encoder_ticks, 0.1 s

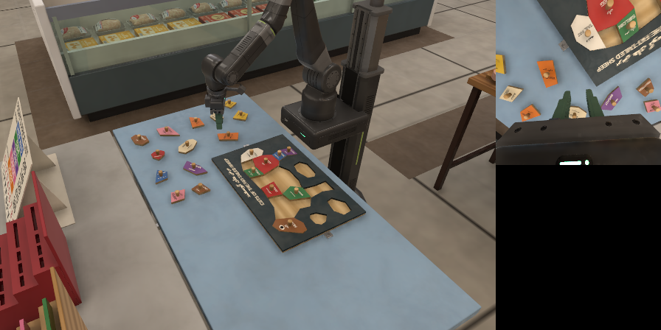R joints -10 33 90 0 57 40, 529 13 135, -1 0 -100, 50 87 -1, 28. Torso joints 430. Base. Camera 1014 1139 945, -36 -68 -64, -88 48 -1
1937,2422,3076,2047,2699,2500,28,430,0,0,2048

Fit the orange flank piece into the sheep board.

1937,2423,3076,2046,2699,2501,28,430,1,-20,2048
